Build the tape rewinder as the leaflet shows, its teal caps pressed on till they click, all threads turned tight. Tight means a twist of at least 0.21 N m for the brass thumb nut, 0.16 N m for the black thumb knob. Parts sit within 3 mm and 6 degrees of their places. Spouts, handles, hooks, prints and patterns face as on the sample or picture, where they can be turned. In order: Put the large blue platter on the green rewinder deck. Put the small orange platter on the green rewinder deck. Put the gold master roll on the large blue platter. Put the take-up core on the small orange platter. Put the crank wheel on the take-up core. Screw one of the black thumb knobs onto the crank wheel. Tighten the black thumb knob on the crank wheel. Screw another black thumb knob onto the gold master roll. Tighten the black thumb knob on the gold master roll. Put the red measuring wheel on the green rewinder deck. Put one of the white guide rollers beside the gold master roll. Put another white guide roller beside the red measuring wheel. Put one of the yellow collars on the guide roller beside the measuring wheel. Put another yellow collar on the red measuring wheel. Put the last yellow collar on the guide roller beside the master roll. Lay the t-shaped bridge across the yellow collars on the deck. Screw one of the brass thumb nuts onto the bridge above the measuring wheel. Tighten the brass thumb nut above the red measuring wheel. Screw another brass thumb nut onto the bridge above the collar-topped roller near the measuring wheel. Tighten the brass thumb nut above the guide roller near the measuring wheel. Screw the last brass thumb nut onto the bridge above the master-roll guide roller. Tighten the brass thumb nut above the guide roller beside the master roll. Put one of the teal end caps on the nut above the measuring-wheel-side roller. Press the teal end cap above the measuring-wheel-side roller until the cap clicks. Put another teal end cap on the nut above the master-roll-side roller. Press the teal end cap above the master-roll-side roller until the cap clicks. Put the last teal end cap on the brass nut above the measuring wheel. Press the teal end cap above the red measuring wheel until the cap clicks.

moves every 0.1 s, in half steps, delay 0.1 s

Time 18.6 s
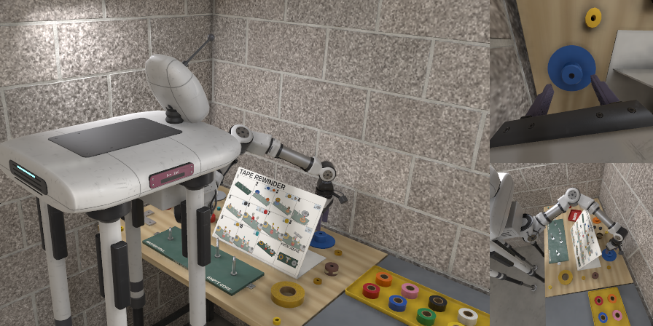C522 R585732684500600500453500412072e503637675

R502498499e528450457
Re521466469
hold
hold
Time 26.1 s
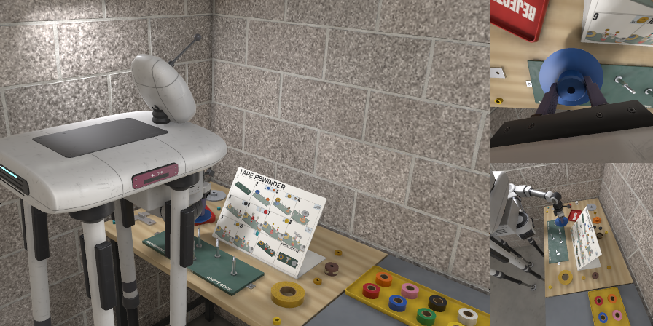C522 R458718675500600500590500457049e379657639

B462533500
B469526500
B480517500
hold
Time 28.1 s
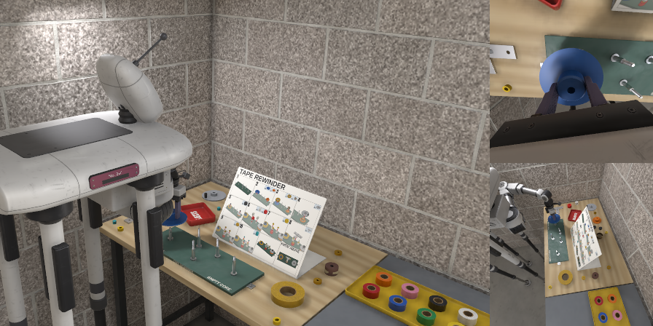C522 R438722672500600500590500457049e355658636

R495526497
R496528495
R497528500
R497530500
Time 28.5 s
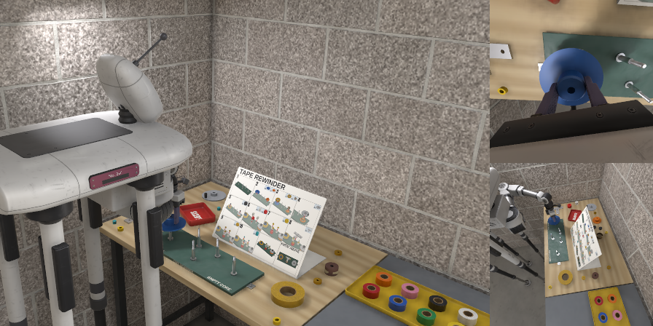C522 R437728672500600500590500456049e354661635

R498530501
R500530500
R500530500
R500536500
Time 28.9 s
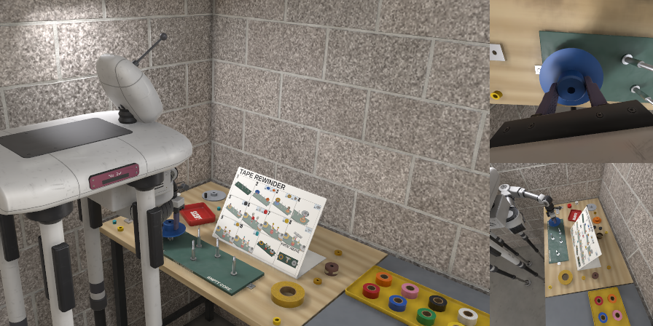C522 R437733672500600500590500456049e354664636

R500544500
R500540500
R498528501
R498512501
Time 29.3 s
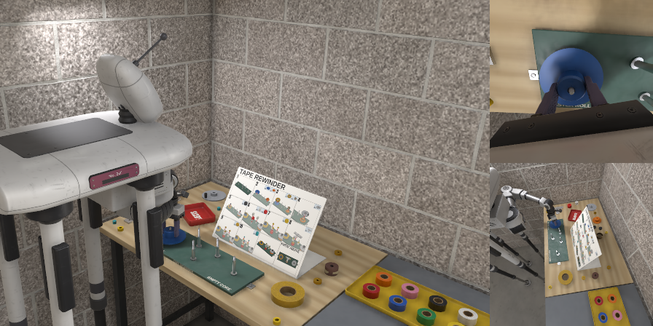C522 R437741672500600500590500456049e355667637

hold
hold
R498502501500500500514
hold
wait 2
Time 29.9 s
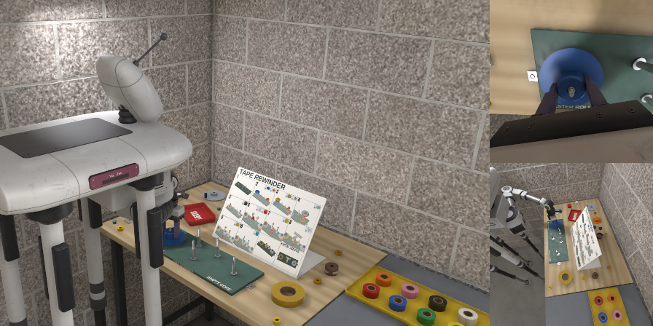C522 R437742672500600500590500456057e355668637

hold
hold
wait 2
R502486499
R502470499
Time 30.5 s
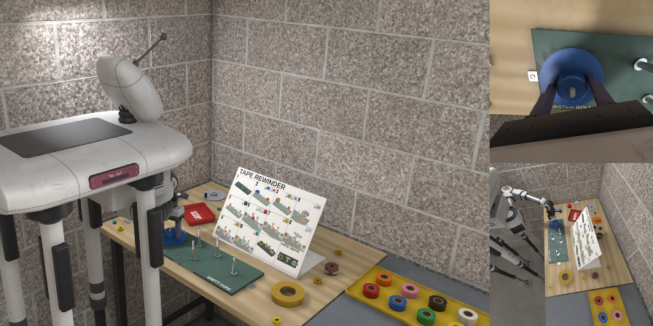C522 R437741672500600500590500456063e355668637

R503460503
R509460511500500500509
R526466533500502500500
R542472557500504500500
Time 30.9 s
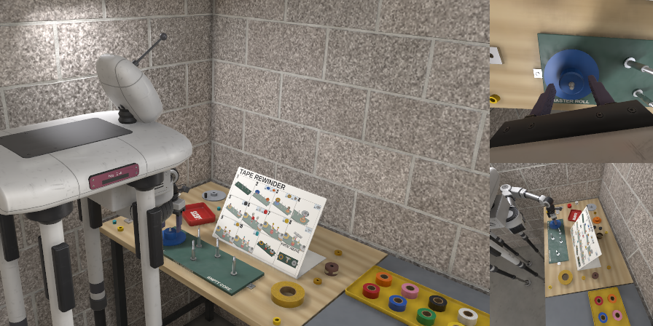C522 R439734674500600500590500456066e356664639

R554480577500508500500e551500580
R559486586500508500500e561506585
R565492589500508500500
R566496588500508500500
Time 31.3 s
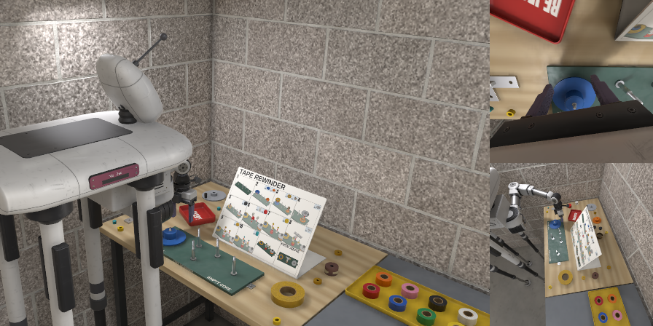C522 R450730691500600500588500452072e368664656

R569500585500510500500
R571502584502510499500
R575504583503510500500
R578504580503510500500
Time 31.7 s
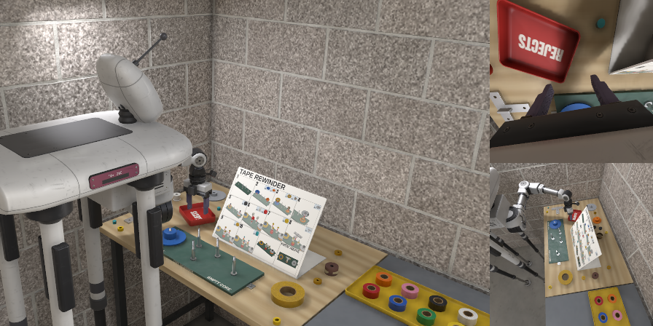C522 R464731708500600500584500446072e383665670

R581506575500510500500
R583508574502510499500
R583508571502510499500
R586510568503510500500
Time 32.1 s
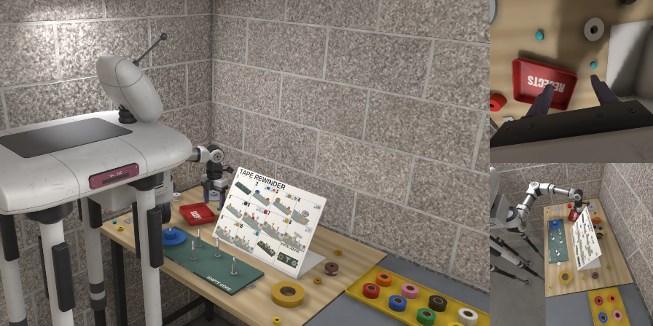C522 R479732721500600499581500441072e397666678

R588512567503510500500
R589514566503508500500
R588514567502508499500
R586516565500508500500
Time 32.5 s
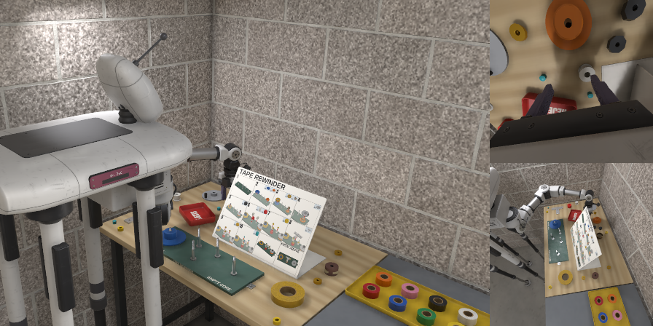C522 R496734734500600500577500436072e418669685

R577516560501508502500
R564516553503506500500
R541512538
R524508524
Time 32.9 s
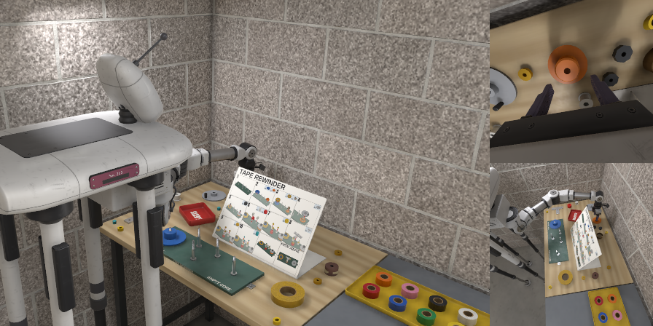C522 R511737745500600499574500432072e441672687

R509504513
R504502507
R501502504
hold
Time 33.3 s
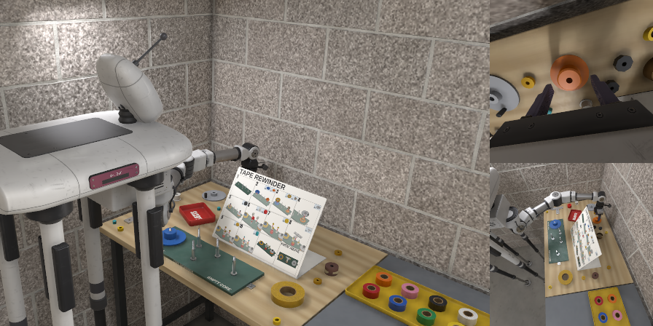C522 R513738748500600500574500432072e447674686

hold
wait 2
R497510503500502500500
R494520505
R495534504
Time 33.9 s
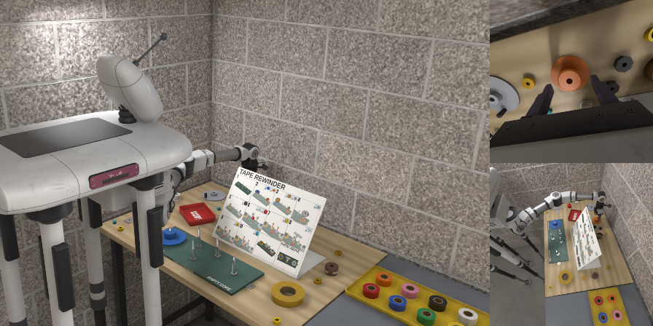C522 R513739748500600500573500432072e448675686

R500538503
R500532500
R500522500500500500460
R498510501500500500460
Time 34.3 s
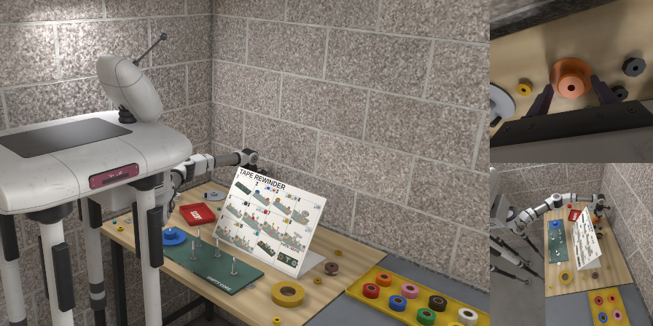C522 R513745749500600500573500432072e448677686

R500506500500500500460
hold
hold
R500500500500500500460
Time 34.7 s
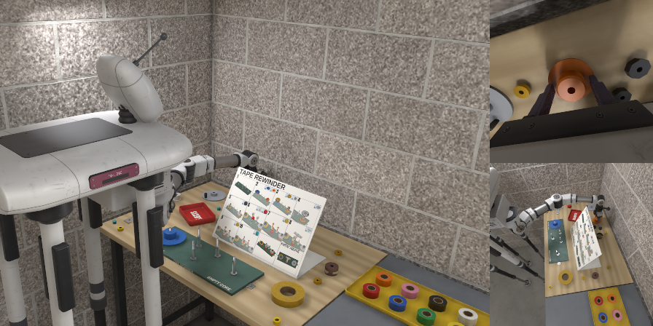C522 R513746749500600500573500432059e448678686

R500500500500500500490
R500500500500500500490
R500500500500500500490
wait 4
R500484497
R500462494
R502430490
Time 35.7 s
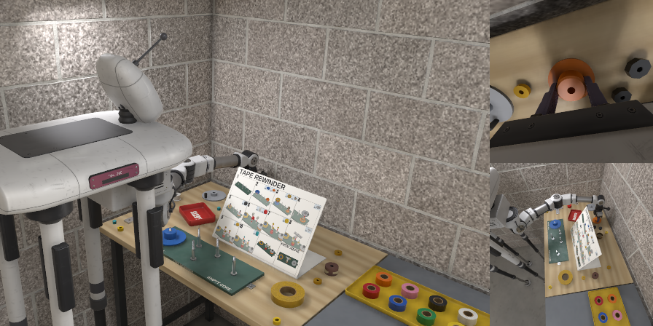C522 R513746748500600500573500432049e448678686

R500406484
R500392479500502500500
R500388476
R502388472
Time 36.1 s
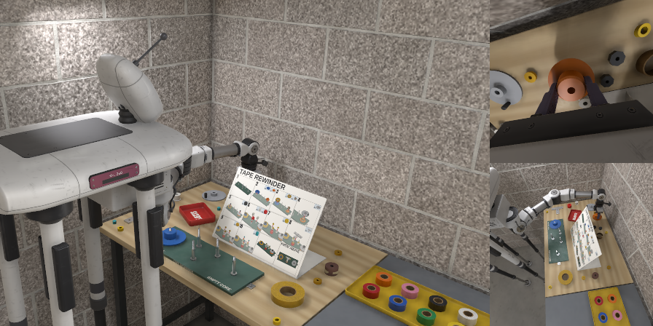C522 R513726745500600501573501431049e444666686

R501388470497502500500
R501388467
R502388466500502500500
R501390465500502500500
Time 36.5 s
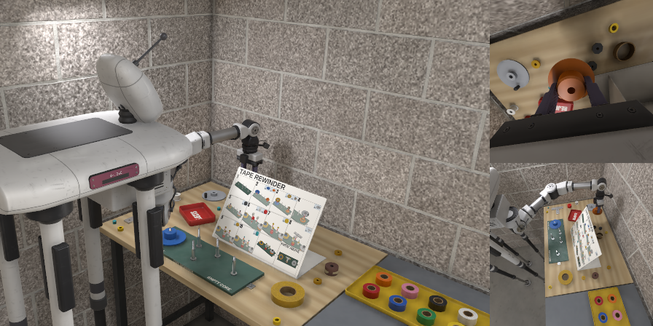C522 R513707740500600500572500431049e442657685

R500392463
R502396456500502500500
R504400446500504500500
R502414429e483462486
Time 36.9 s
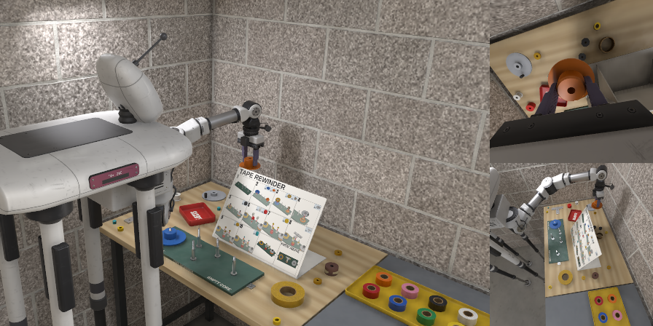C522 R513683731500600501571500430049e440644681

R502432414
R503456400498502501500
R505474390497504500500
R503490385
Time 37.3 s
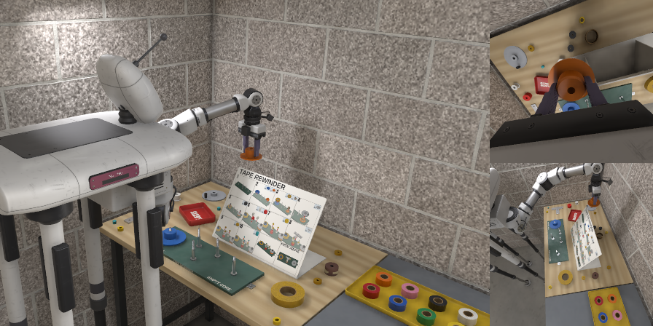C522 R513671716500600501570501428049e436639680

R503502385
R503514385498502501500
R503522385
R503534388499504498500
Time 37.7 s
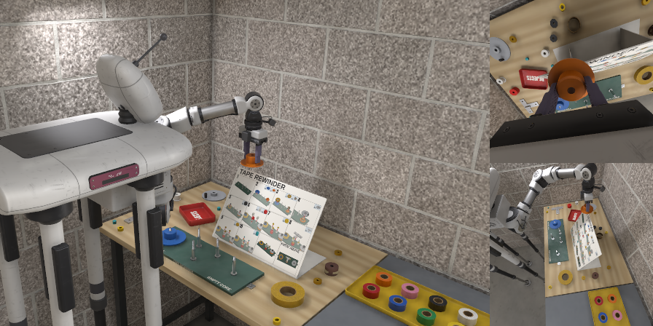C522 R514671690499600501568501427049e428636678

R503544394
R504556398497502500500
R505562400498502501500
R505568403e514530517
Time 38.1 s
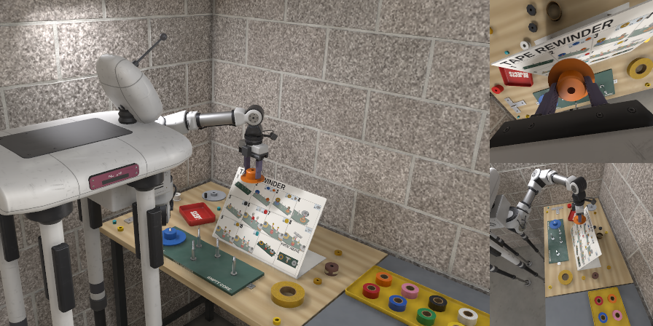C522 R514680670500600500567500426049e427637678

R502568405499502498500e523548523
R502568408499502498500e527542519
R502568408e532522509
R503568407498502501500
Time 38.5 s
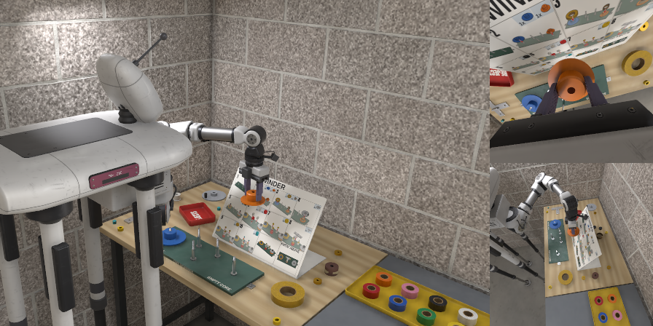C522 R515694651500600501566500425049e432644681

R503568407
R503568410500502500500
R503568410500502500500
R503562418
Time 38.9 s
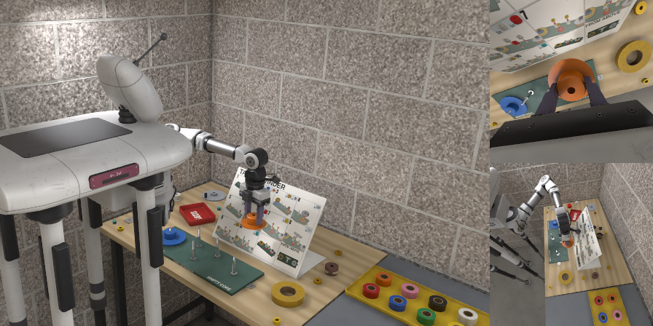C522 R516708632500600501565501424049e443645682

R503554428499502498500
R502538448
R499524466
R500510484
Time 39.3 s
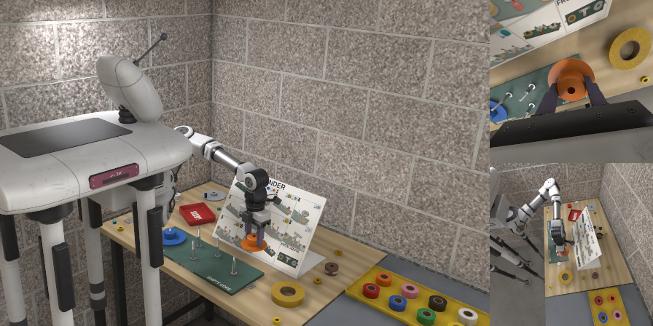C522 R516717620500600500564500423049e451646681

hold
hold
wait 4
R503498500
hold
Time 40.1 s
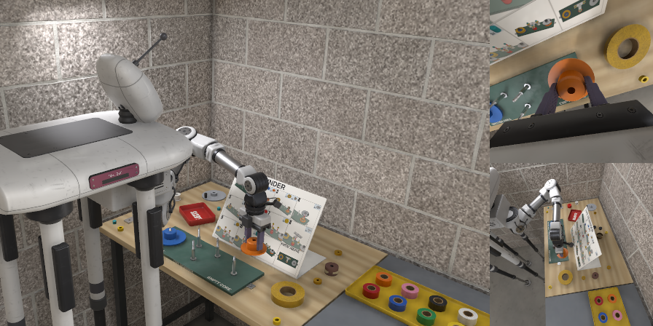C522 R516718618500600500564500423049e453646681

hold
hold
B496502500
B486508500
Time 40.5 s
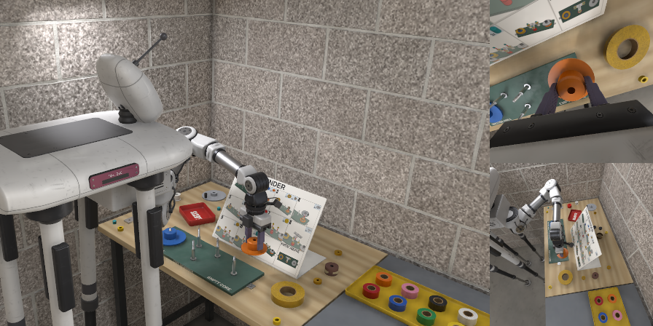C522 R516718618500600500564500423049e452646680

B473515500
B465519501
B468518501
R500500500 B480511500
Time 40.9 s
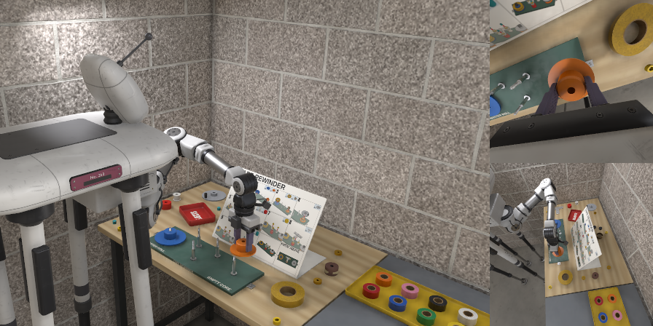C522 R503718614501600500564500423049e439646676

hold
hold
hold
hold
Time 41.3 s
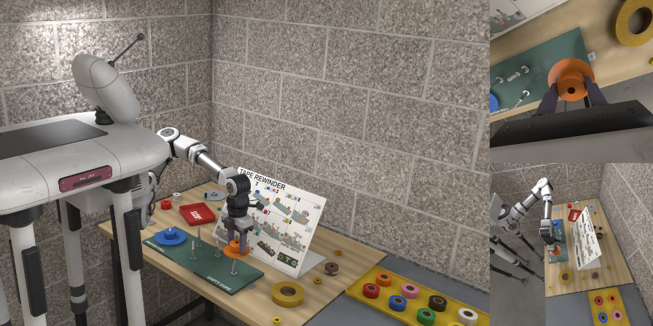C522 R502718613500600500564500423049e438646676

hold
hold
hold
hold
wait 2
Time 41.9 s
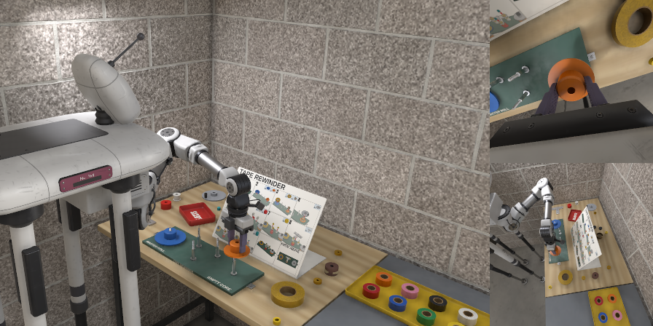C522 R501718613500600500564500423049e438646676

hold
R500500500
R497506505
R494514508
R491520514
R491522514
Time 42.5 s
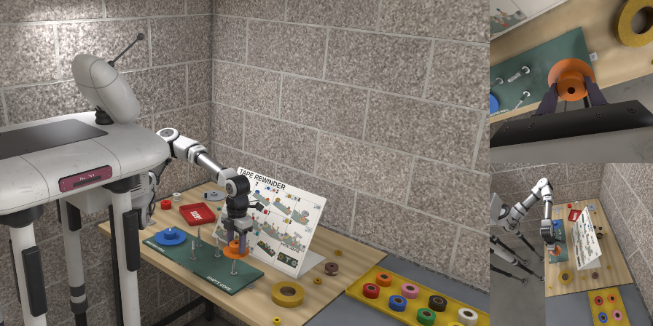C522 R500721615500600500564500423049e436647676

R494524511
R497526505
R498530501
R500534500
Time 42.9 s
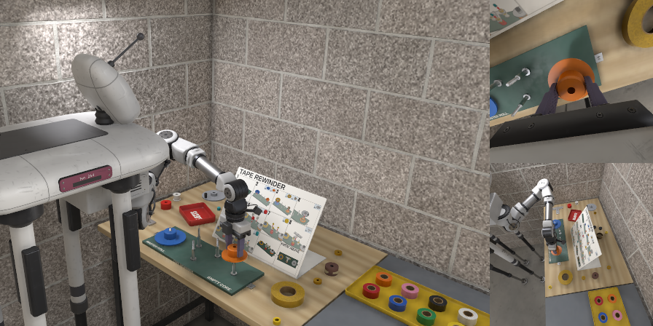C522 R500726616500600500564500423049e436650677

R500538500
R500542500
R500552500
R500558500
